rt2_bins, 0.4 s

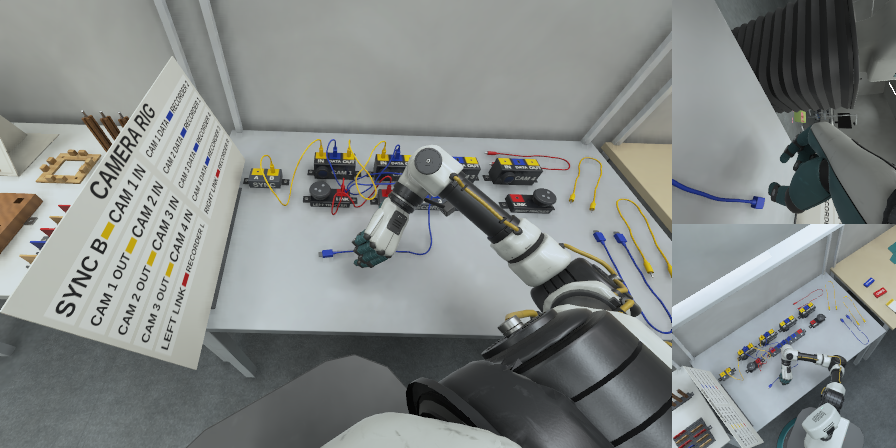R 353 -262 852, 36 47 -81, -79 61 0, 17, tips 15 24 125, 15 69 126, 7 43 74, -10 40 66, -21 39 60. Base. Head -29 50. Camera 86 -39 1403, 52 -31 -80, -48 -88 3

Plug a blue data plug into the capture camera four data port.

0 128 128 128 128 128 128 212 128 128 128 128 128 128 128 128 128 128 128 128 128 128 128 128 82 169 128 128
